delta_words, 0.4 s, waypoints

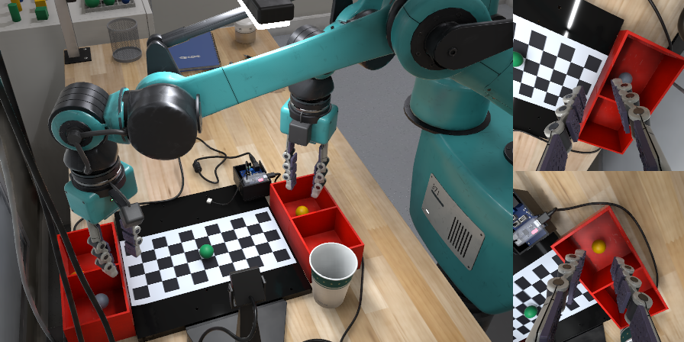R 83 622 701, 0 100 0, 90 0 -44, 36. L -211 616 527, 1 100 0, -58 1 -81, 36. Camera 716, 0 65 76, 100 0 0

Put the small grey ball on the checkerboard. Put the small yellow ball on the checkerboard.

R down 3 ccw 1 L left 45 down 7 near 26 cw 20
